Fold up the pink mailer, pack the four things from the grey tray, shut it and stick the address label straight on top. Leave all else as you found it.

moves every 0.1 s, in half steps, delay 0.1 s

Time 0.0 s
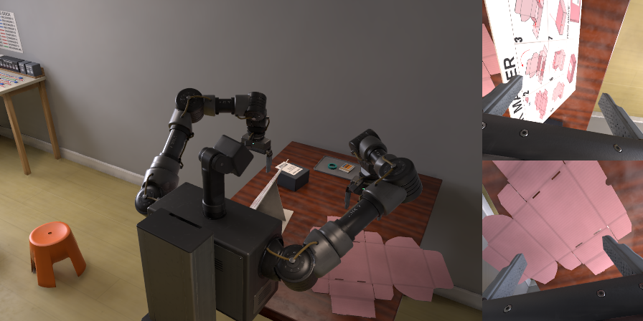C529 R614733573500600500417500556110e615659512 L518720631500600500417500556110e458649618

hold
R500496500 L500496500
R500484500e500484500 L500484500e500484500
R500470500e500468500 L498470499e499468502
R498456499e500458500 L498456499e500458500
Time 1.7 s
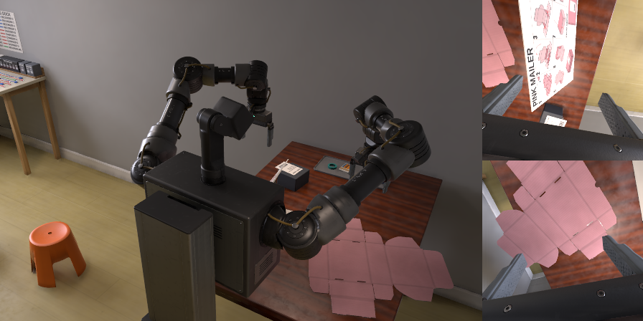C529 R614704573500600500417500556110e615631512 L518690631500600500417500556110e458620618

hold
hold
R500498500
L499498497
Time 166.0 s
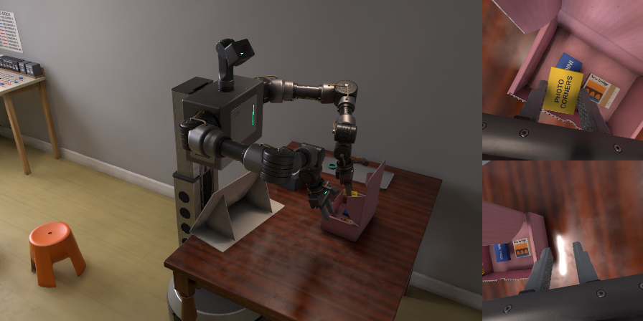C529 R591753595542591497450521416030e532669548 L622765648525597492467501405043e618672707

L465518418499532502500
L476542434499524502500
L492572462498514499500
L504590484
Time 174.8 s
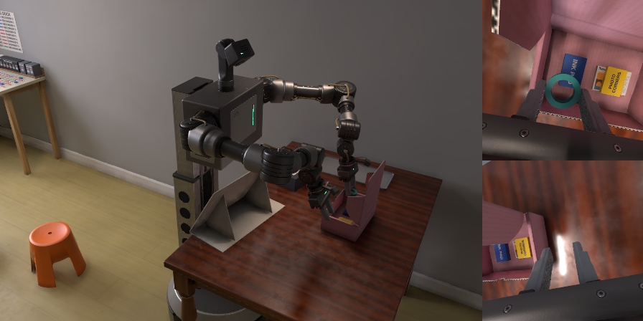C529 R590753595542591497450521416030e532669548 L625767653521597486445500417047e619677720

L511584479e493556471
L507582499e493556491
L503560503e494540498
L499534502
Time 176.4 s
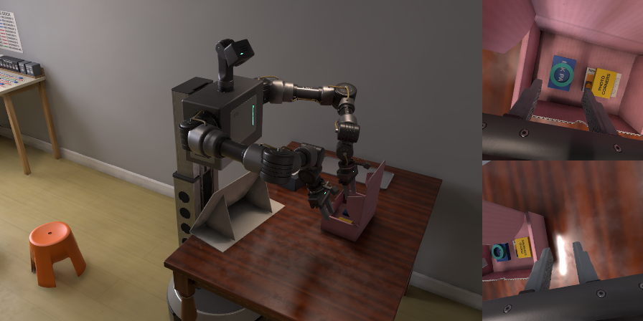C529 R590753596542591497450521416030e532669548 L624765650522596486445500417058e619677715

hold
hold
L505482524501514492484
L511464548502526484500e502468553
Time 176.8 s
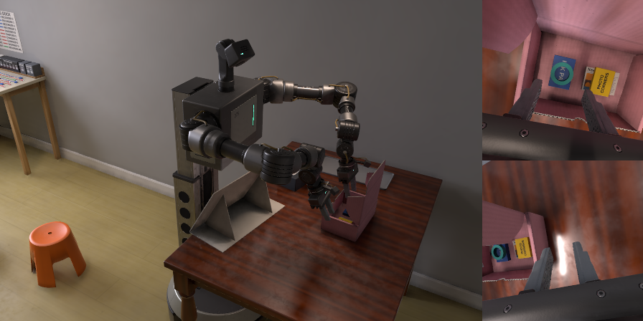C529 R591754595542591497450521416030e532669548 L624764650522597486444501417058e619676715

L513458557501532481500e501462565
L515460554501532481500e498470568
L519460549501532481500
L524462542503532482500
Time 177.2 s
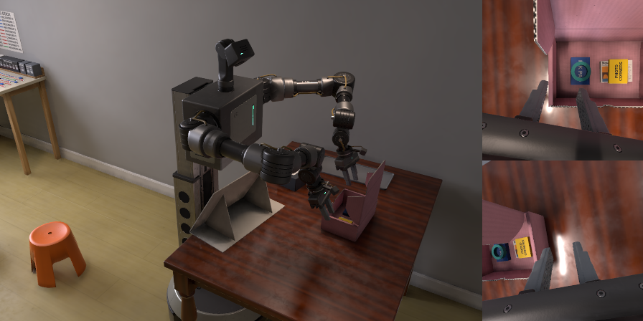C529 R590753596542591497450521416030e532669548 L627755662532593481427511433042e619669729

L530460536504532480500
L538460529502532479500
L545460521501532481500
L553460513501532481500
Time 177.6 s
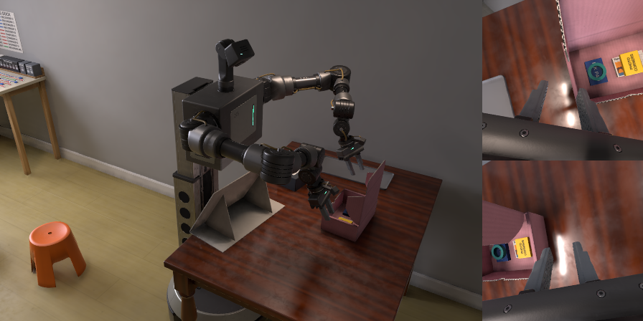C529 R590753595542591497450521416030e532669548 L634747669540588473415524453042e617666743

L554460510501532481500
L555460508502532479500
L553460507502532479500
L552458504503532482500
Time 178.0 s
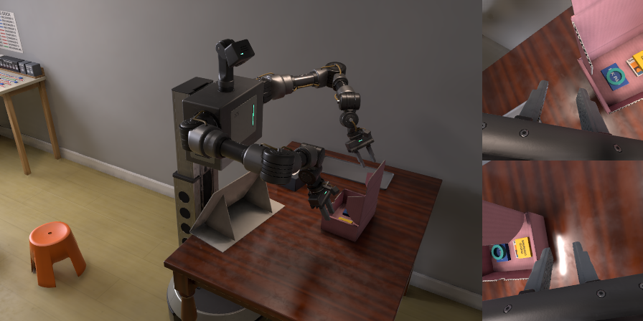C529 R591753595542591497450521416030e532669548 L647738671545582464411537475042e614665755

L548458498503532482500
L545456491502534479500
L538456481502532479500
L532454470501532481500e497484501
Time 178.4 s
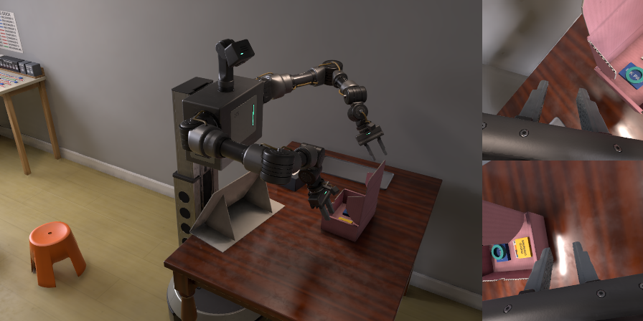C529 R591753596542591497450521416030e532669548 L657729670546576455414550497042e611664761

L525452461501532481500
L522450457502532479500
L520452456502532479500
L522452457501532481500
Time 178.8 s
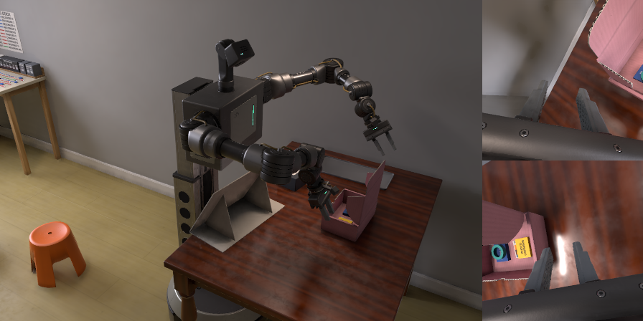C529 R590753596542591497450521416030e532670548 L662720663545571446422561516042e612661759

L520452456501532481500
L515456452501530481500
L497470440501524483500
L476484427499516487500
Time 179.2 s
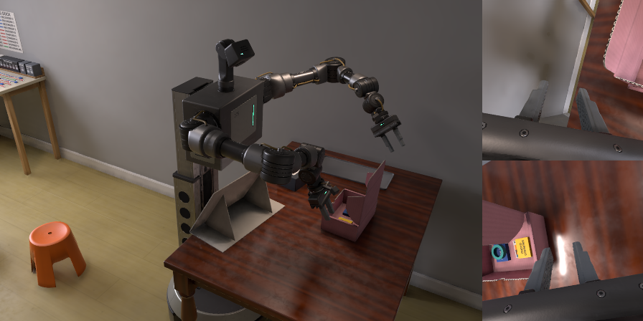C529 R591753596542591497450521416030e532669548 L666709652540565436440572535042e613658754

L458500418496508490500
L447510413495502491500
L444516412494500493500e514500434
L448514418496498494500e512502434
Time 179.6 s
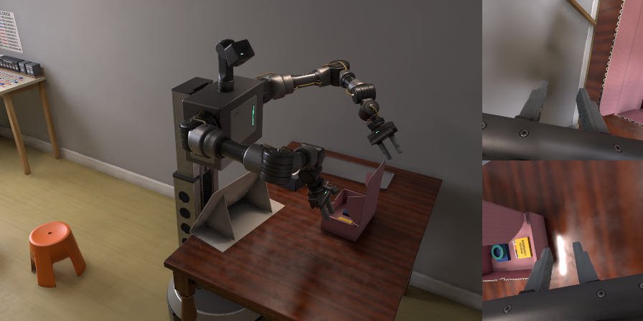C529 R590753596542591497450521416030e532669548 L656709633541560432447577536042e616659744

L467508449497498497500e507502457
L485504483498500499500e502500486
Le500500500
hold
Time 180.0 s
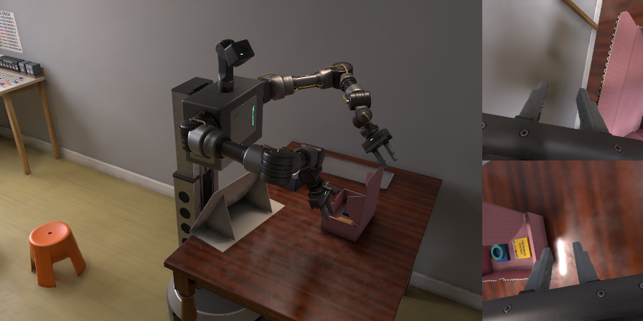C529 R590754595542591497450521416030e532670548 L650711624543558431449579534042e617659734

hold
L493508506
L486516512
L477516519
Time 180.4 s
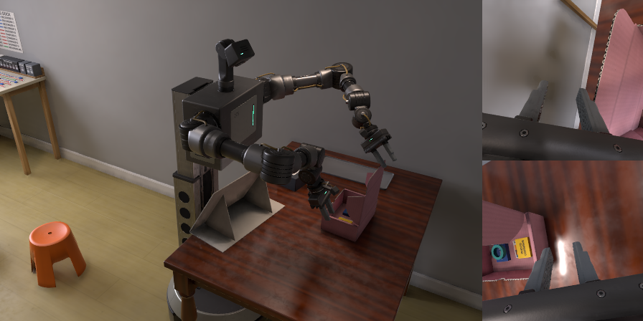C529 R590754595542591497450521416030e532669548 L649712626543558431448579534042e617659735

L471514523498500499500
L466518525
L466530525
L466544525505502504500
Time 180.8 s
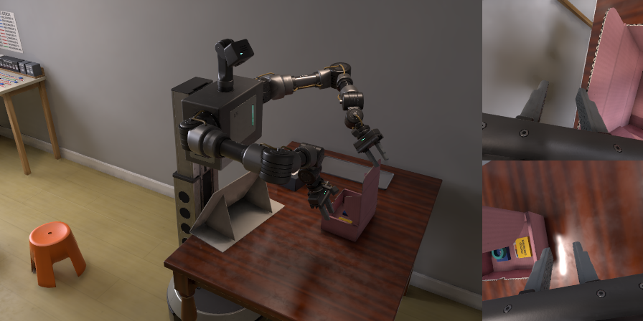C529 R590753596542590497450521416030e532669548 L643714630544557430449580533040e617661740

L466556525508502508500
L480552516506500507500
hold
hold
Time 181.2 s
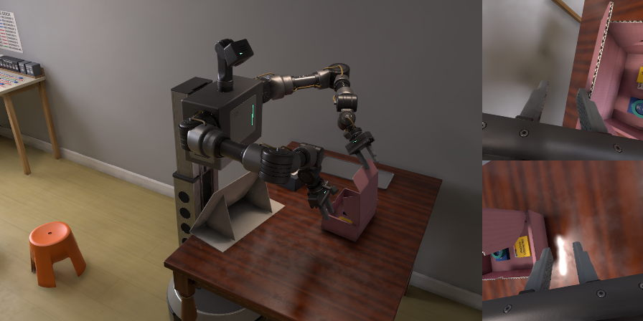C529 R590753596542591497450521416030e532670548 L636720635542560432447577535041e617663743

hold
hold
hold
L498526499509502515500
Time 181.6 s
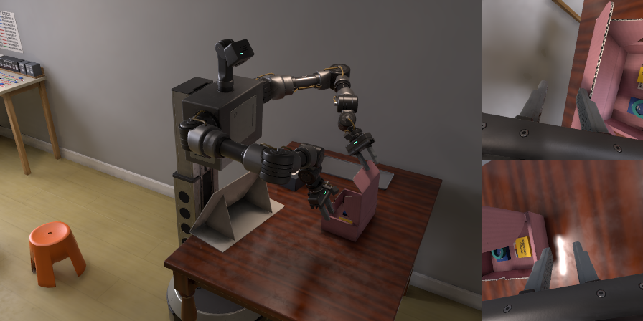C529 R590753596542591497450521416030e532669548 L637720634542560432447577535042e617664743

L495546502517502527500
L497558501522500531500
L503564497522500531500
L509556495521500533500
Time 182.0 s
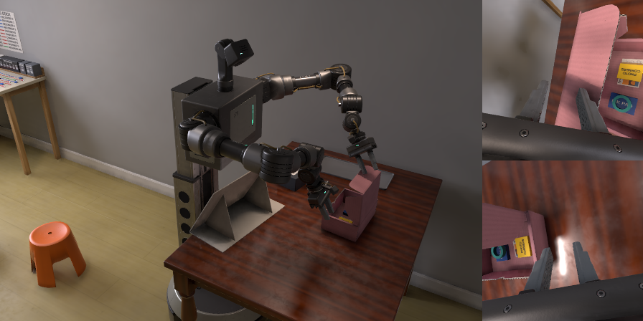C529 R590753596542590497450521416030e532669548 L636728635529574440434562544042e617662738

L503548499521500533500
L479542515521500533500
L453540530520500530493e501494483
L441546538518500525500
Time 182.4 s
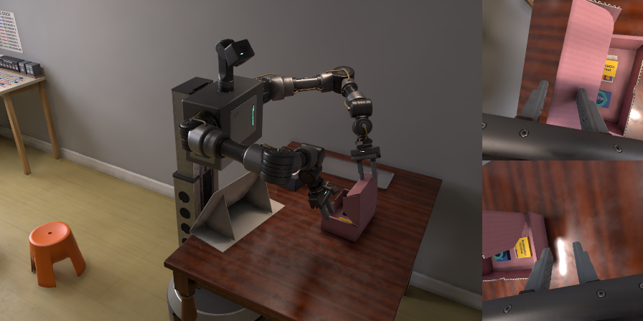C529 R590753595542591497450521416030e532669548 L633738637510587452423537551042e618662730

L443554537512500518500
L449562533506500507500
L457568530499500497500
L467566523489500485500
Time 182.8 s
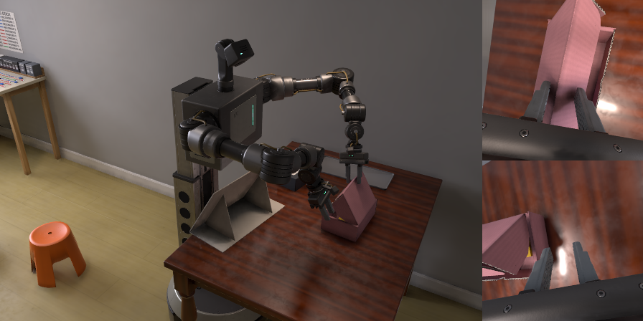C529 R590753596542591497450521416030e532669548 L622748644502591458420527553036e618665732

L473562519483500473500
L477556514480500470500
L483552510480500470500
L489548506481500473500
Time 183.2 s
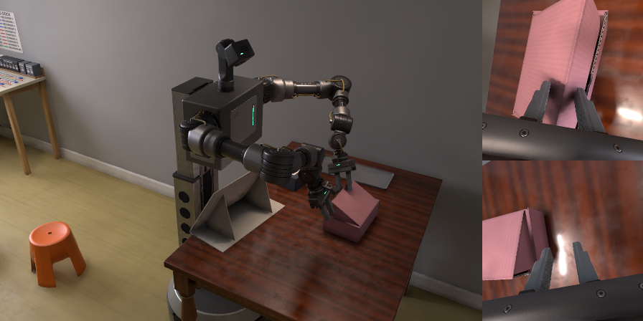C529 R590753596542591497450521416030e532669548 L616760648518582446427548549036e618677741

L493542506484500476500
L498526506491500485500
hold
hold
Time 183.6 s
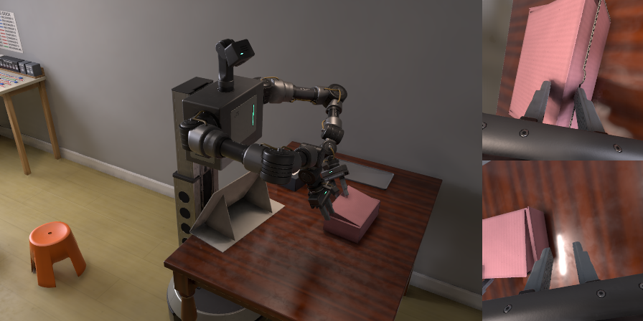C529 R591753596542591497450521416030e532669548 L615767649529574439435562544035e615690748

hold
L484506508507500514521
L471512518517500527500
L476518516522500531500e515460459
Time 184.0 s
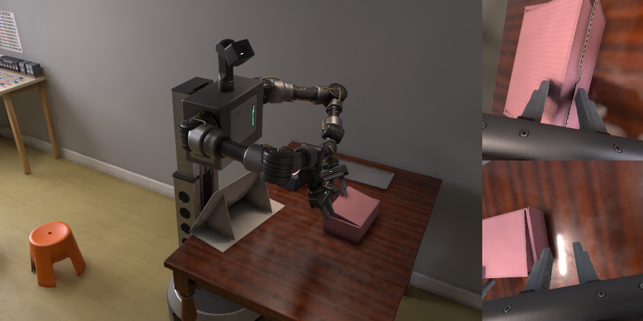C529 R590753596542591497450521416030e532669548 L613768650524578442431556546046e615690748

L486522507520500530500
L494524504518500529500
L497522503516500524500
L499512502512500514500
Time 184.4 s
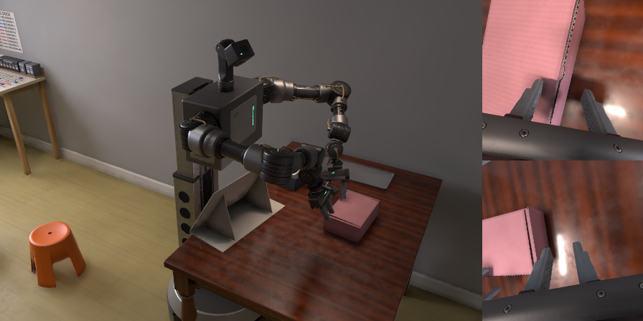C529 R590753595542591497450521416030e532669548 L610773652506589454421533552056e617684740

L501498503504498506500
L507464509
L515432517498494504500
L524432525501482509500
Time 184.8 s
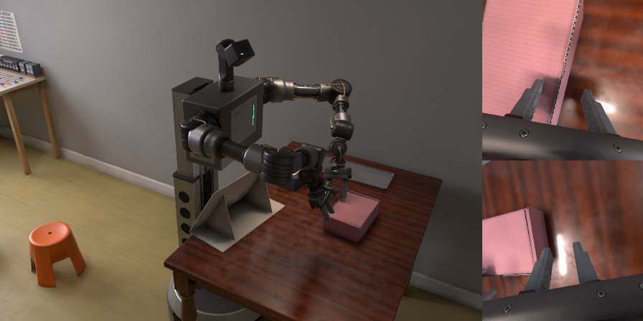C529 R591754595542591497450521416030e532669548 L611768654503590457419527552056e618681739

L529450529502472516500
L533460529501470518500
L535462530499470519500
L535462532499468519500
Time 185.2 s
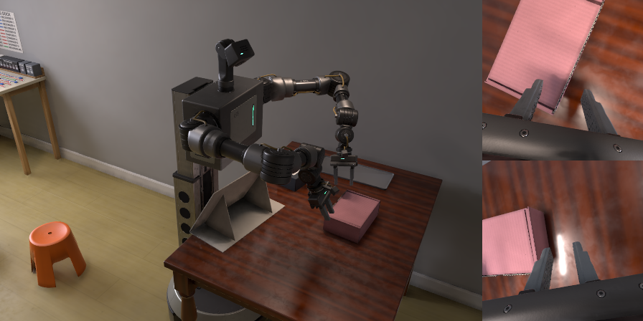C529 R590753595542591497450521416030e532669548 L618757660501591458408517535056e617673746

L535462532501468518500
L533462531501468518500
L532464526501470518500
L521478517500482511500
